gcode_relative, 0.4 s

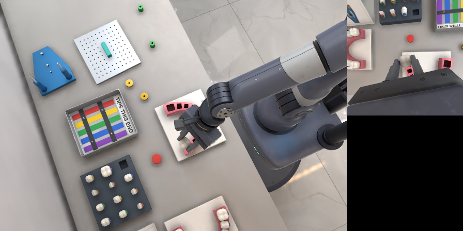R 408 -10 985, 44 12 -89, 25 -97 -1, 33. Base. Camera 512 128 1868, -11 -25 -96, -91 41 0

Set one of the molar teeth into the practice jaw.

G91 G1 X-14.7 Y2.2 Z-8.1 A-0.1 B-0.2 C-5.6 S0.2
